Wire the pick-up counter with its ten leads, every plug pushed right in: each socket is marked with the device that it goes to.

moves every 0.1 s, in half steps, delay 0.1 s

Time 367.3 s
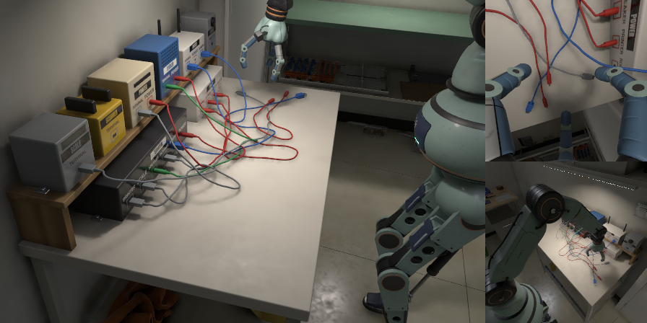C533 R521607554485599504460490591089t500441647i542524647m457525647e589487526

R545540484489572487500t500509500i490494490m510494490
R543540484491572486500t500509500i489494488m511494488
R538546486493562488500t500511496i490494491m510494491
R526552489497546491500t500512492i491495495m510495495
R516550492498528494500t500512488i491495498m509495498
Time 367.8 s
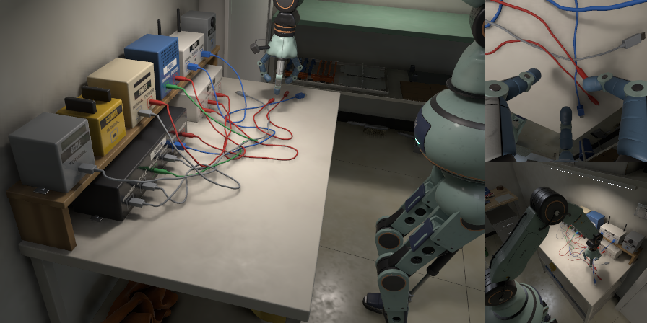C533 R532619550498600501521500598053t500457645i526515633m474515634e585492527

R508538497499512498500t500512489i495497499m505497499
R503522501t500510493i496497500m505497500
Rt500508497i496498500m504498500
R500500500500500500500t500506499m503498500
Rt500505500i498499500
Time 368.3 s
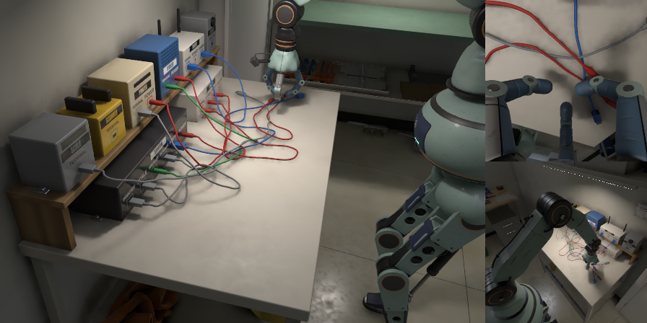C533 R534626549500600500530500596029t500473633i518510632m482510633e583495528

Rt500504500
Rt500504499i497498498m503498498
R489506504t500502500i499499500m501499500
R478512510500498500500t500504498i494497497m506496497
R467522514500496500500t500511494i486492490m515492490
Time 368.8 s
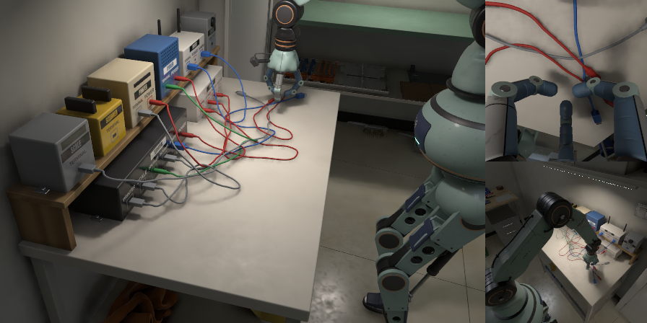C533 R532627550500600500529500596021t500479632i515509632m485509632e581497529

R461528516500494500500t500502500i499499500m502499500
R471530513t500499503i505503504m495503504
R486526507t500496504m491505506
R496520501i505503503
R500514500
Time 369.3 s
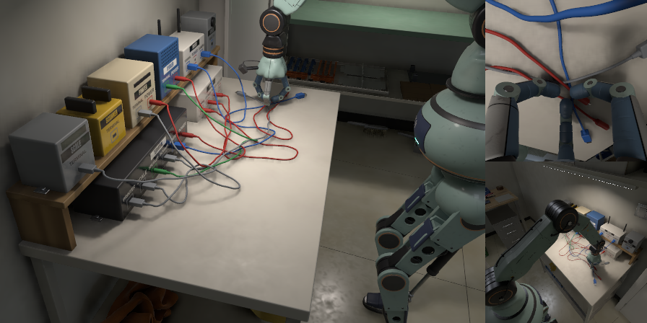C533 R525634553500600500527500596018t500482633i514508632m486508632e576505531

R500508500
hold
hold
hold
R502504499
